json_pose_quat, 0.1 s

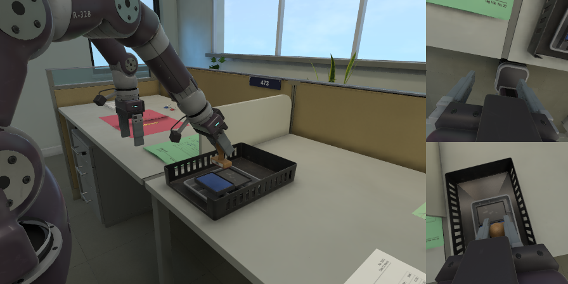R 575 12 894, 56 -7 -82, -6 -100 4, 30. L 407 262 896, 0 0 -100, 0 -100 0, 94. Camera 101 -525 1178, 59 73 -35, 78 -63 0
{"right": {"position": [0.575, 0.012, 0.894], "rotation": [0.028, 0.955, -0.022, 0.295], "gripper": 0.030}, "left": {"position": [0.407, 0.262, 0.896], "rotation": [0.002, 1.000, 0.000, -0.001], "gripper": 0.094}}

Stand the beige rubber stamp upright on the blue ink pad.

{"right": {"position": [0.564, 0.030, 0.860], "rotation": [0.026, 0.955, -0.021, 0.294], "gripper": 0.000}}
